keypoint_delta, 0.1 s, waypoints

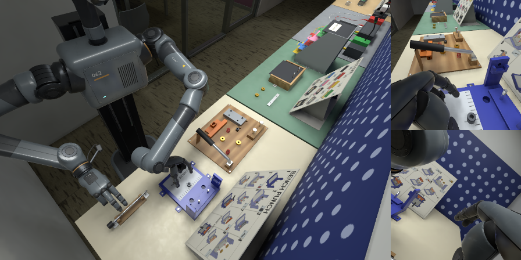R -266 735 224, 37 87 -33, 65 -50 -58, 96, tips 17 -13 122, 29 106 123, 6 107 125, -13 40 67. L -22 809 342, 37 84 -40, -56 -14 -82, 48, tips 17 -2 125, 27 -88 125, 6 -44 75, -13 -41 67. Base. Camera 874, 3 80 59, 100 -4 0

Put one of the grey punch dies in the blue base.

R500500500500499501498499499t500500500i500500500m500500500r500500500 L500500500508502512492498488t500490499i499515500m500500500r500500500 B500500499
